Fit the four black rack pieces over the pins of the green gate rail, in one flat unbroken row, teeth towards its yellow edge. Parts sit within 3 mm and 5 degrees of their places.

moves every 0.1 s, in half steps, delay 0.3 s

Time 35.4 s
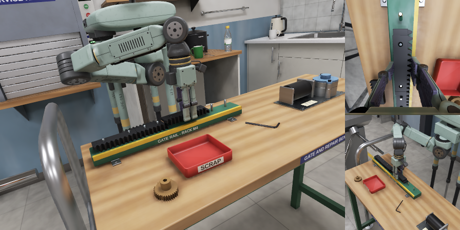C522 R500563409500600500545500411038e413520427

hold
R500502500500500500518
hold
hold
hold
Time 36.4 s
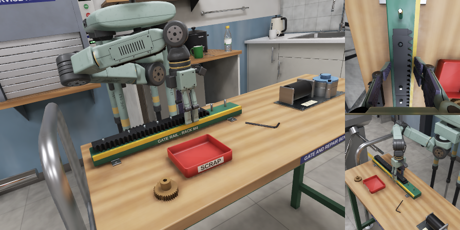C522 R500565409500600500545500411056e413521427

R481436501
R454436504e473474533
R419446510e441462570
R387468515e417486589
R371488518e412496607
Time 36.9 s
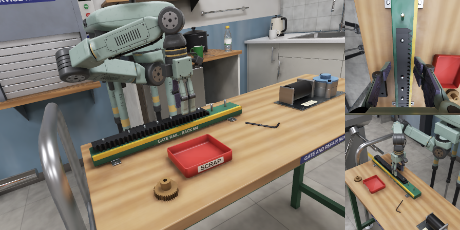C522 R496552410501600500545499411056e411516431

R378512515e422508605
R395532513e435502606
R422550509e454512580
R453560506e474520543
R482554504
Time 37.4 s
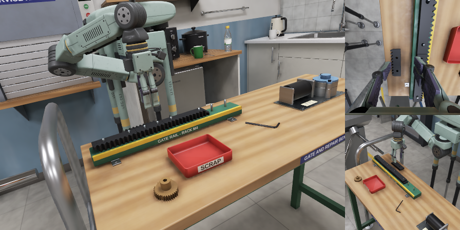C522 R466551414501600499545499411056e390514457

R497536501
R500518500
hold
hold
hold
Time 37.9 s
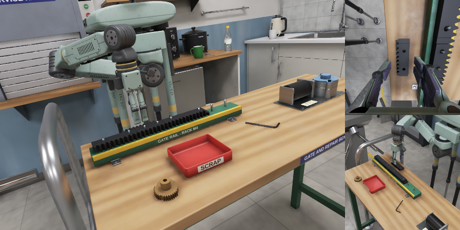C522 R460562415501600500545500411056e385519463

R500516500
R500532500
R500544500502500501500
R500546500
R500536500
R500520500
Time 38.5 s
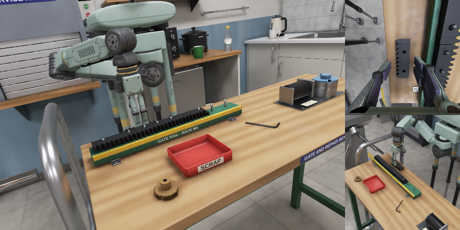C522 R460567415500600500545500411056e385522463

hold
hold
hold
R500500500500500500469
hold
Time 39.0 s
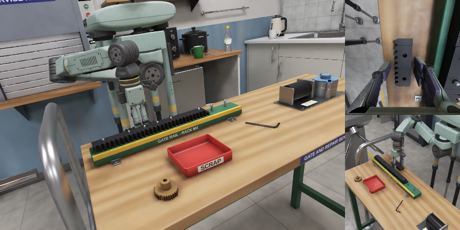C522 R460573414500600501545501411056e384524462

hold
hold
hold
hold
hold
